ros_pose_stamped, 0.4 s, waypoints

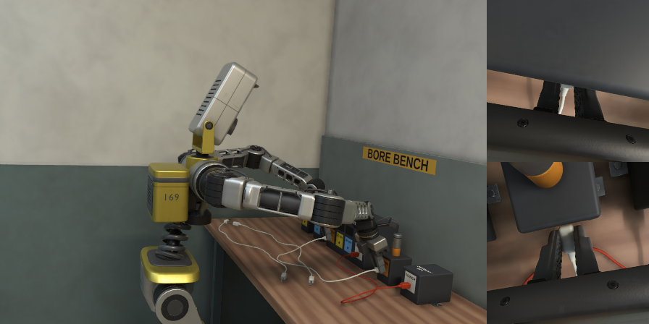R 594 -227 53, 41 1 -91, 1 -100 0, 15. L 590 121 54, 34 0 -94, 0 -100 0, 16. Base. Camera -291 -1436 560, 31 94 -13, 95 -31 6
right_pose: {position: {x: 0.5944, y: -0.2270, z: 0.0529}, orientation: {x: -0.977, y: -0.003, z: -0.212, w: 0.003}}
right_gripper: {position: 0.0154}
left_pose: {position: {x: 0.5902, y: 0.1211, z: 0.0544}, orientation: {x: -0.985, y: -0.002, z: -0.171, w: 0.001}}
left_gripper: {position: 0.0160}
base: {forward: 0.0000, left: 0.0000, turn_left: 0.000}

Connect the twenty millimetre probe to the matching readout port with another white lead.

right_pose: {position: {x: 0.5921, y: -0.2274, z: 0.0532}, orientation: {x: -0.977, y: -0.003, z: -0.212, w: 0.003}}
right_gripper: {position: 0.0364}
left_pose: {position: {x: 0.5880, y: 0.1219, z: 0.0562}, orientation: {x: -0.986, y: -0.002, z: -0.169, w: -0.001}}
left_gripper: {position: 0.0364}
base: {forward: -0.0002, left: 0.0000, turn_left: 0.000}
